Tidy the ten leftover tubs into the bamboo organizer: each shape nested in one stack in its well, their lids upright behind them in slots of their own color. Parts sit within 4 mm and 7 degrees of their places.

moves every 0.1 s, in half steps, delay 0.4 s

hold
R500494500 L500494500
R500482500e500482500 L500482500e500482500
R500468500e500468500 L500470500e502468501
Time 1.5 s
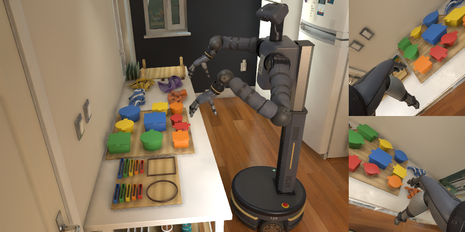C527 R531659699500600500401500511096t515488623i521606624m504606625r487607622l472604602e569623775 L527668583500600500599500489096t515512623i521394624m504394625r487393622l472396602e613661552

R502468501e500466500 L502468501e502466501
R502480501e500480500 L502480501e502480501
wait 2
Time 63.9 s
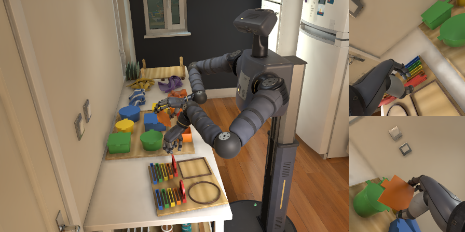C527 R475680609431571512430438465084t516500625i521598625m504599625r487592622l472594607e525645692 L490691542514599502598486516026t515474625i524432625m507432625r490459566l479461559e536642469

L454470566519504471500
L454472566519504471500
L454472566521504473500
L448472564521504473500
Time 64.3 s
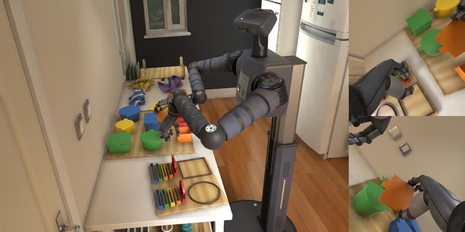C527 R475680610431572512430438465084t515500625i521599625m504599625r487592622l472594607e525645692 L486684560535593514593463509030t515475624i524431625m507431625r490460566l479461560e525641482

L444472558519504473500
L443478543515502476500
L445482528511502481500
L446486520510502485500e486458584
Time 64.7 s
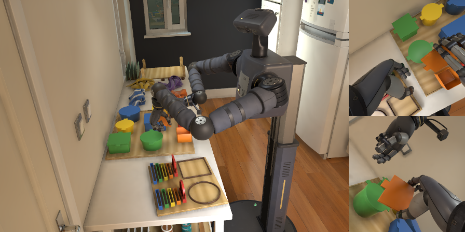C527 R475680610431572512430438465084t515500625i521599625m504599625r487592622l472594607e525645692 L477677575555580525582443499030t515475624i524431625m507431625r490460566l479461560e517640498

L457492518509502486500e492454578
Re497496501 L472500517508500490500e497466571
L479504518507498492500
L490508515505500493500
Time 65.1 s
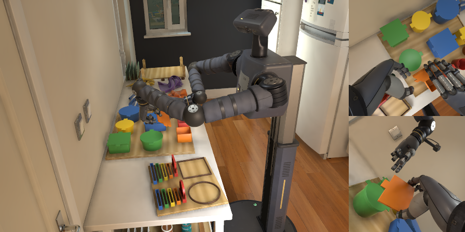C527 R475680610431572512430438465084t515500625i521599625m504599625r487592622l472594607e525645692 L466671586570564531570429489030t515475624i524431625m507431625r490460566l479461560e512635518

L510516514501500496500
L519518511e495522457
L515514501
L505504498
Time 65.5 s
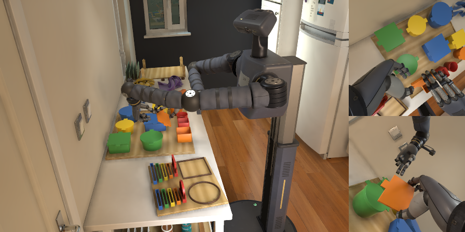C527 R474680610431571512430438465084t515500625i521599625m504599625r487592622l472594607e524644692 L459670590576555535563424483030t515475624i524431625m507431625r490460566l479461560e511626535

hold
hold
hold
L509506503
